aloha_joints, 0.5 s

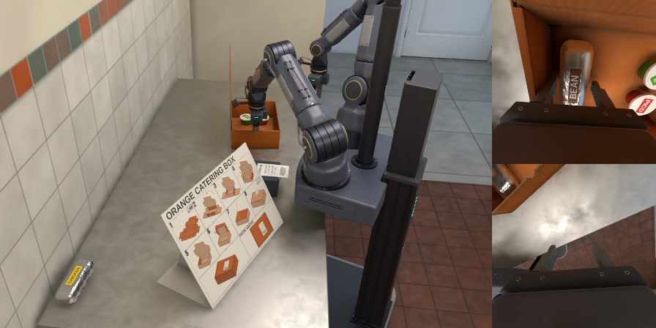R joints 19 3 -8 130 -27 41 -7, 279 -349 161, 0 0 -100, 0 -100 0, 70. L joints -44 75 -8 69 -10 49 76, 461 -158 39, 1 0 -100, 47 -88 0, 69. Torso joints 556. Base. Camera -285 1430 1046, 37 -75 -55, -89 -45 2
[-0.762, 1.314, -0.145, 1.198, -0.169, 0.864, 1.324, 0.63, 0.326, 0.049, -0.148, 2.276, -0.475, 0.711, -0.127, 0.63, 0.556, 0.000, 0.000, 0.000]

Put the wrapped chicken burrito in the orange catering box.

[-0.806, 1.056, -0.165, 1.363, -0.154, 0.957, 1.351, 0.63, 0.326, 0.049, -0.148, 2.276, -0.476, 0.711, -0.127, 0.63, 0.556, 0.000, 0.000, 0.000]
